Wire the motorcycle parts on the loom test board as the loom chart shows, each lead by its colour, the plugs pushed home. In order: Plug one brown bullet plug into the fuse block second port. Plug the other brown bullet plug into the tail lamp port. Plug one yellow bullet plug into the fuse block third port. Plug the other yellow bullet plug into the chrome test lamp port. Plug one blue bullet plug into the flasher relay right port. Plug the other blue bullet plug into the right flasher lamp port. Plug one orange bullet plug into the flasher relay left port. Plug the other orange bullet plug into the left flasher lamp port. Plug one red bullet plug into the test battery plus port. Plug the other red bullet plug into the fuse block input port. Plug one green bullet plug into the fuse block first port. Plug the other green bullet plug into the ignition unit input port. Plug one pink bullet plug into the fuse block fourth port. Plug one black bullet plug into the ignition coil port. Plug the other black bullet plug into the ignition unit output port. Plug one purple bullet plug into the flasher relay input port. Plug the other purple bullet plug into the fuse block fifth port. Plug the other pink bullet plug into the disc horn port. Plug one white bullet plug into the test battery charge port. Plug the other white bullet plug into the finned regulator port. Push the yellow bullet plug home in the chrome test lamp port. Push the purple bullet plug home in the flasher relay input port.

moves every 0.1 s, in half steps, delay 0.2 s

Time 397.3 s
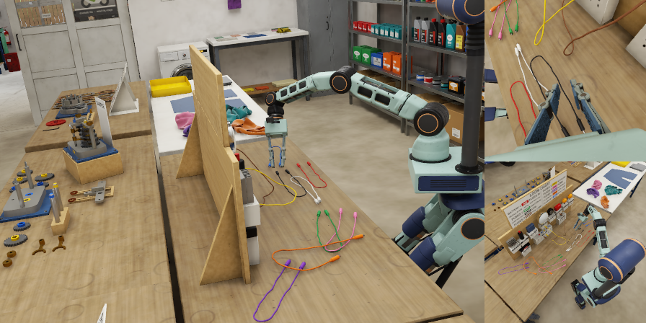C520 R519691764494582443401500510028e589606753

B500499500
B502495500
B504489500
B506483500
B508478500
B510474500
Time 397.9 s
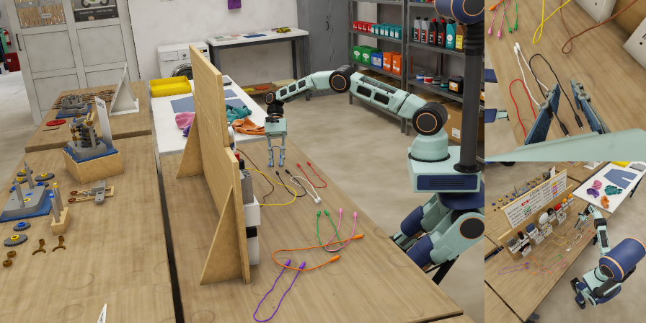C520 R518691768494582443401500510028e589606757

B511471500
B512467500
B512466500
B513465500
B513465500
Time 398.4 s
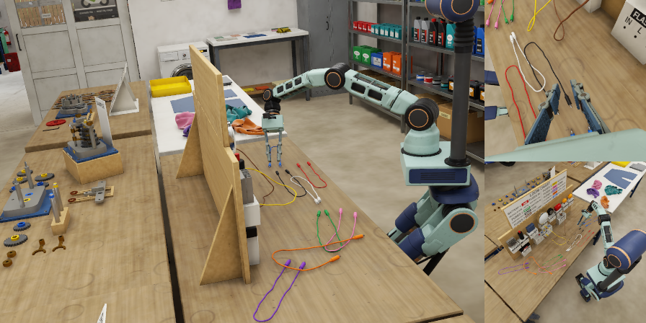C520 R516691786494582443401500510028e586606775

B513465500
B512467500
R500500500 B511471500
B509474500
B508478500
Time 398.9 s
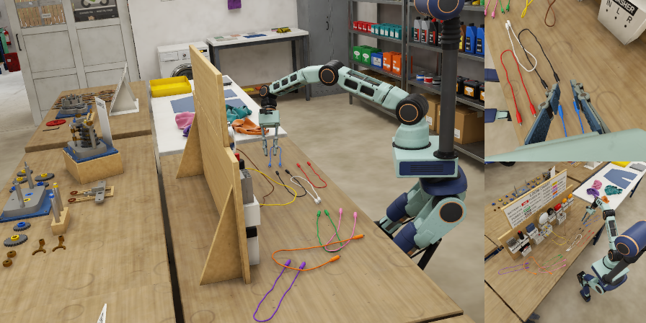C520 R513691806494582443401500510028e583606794

B506483500
B505488500
B503494501
hold
hold
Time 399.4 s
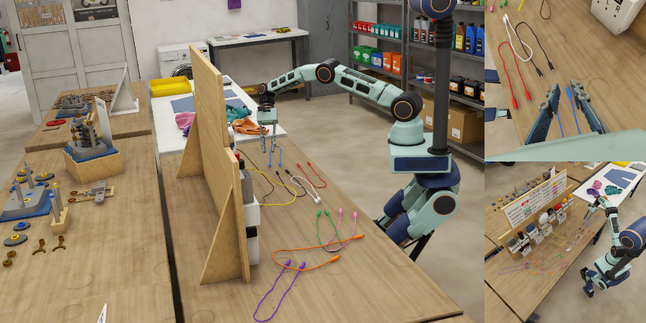C520 R511691815494582443401500510028e582606803

hold
hold
R501520502500498500500
R501540504
R502552506500496500500
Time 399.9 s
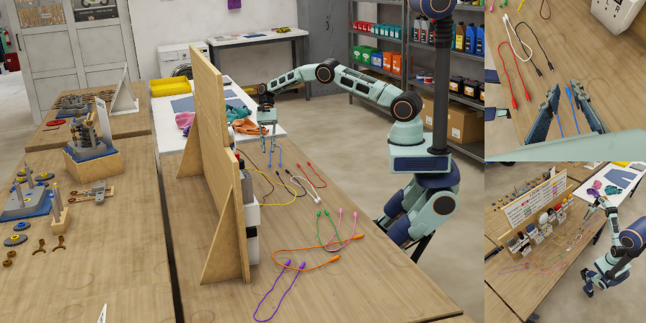C520 R511692814495582443400500509028e582607803

R504552505
R501548504500498500500
R501538502
R500526500
R500514500
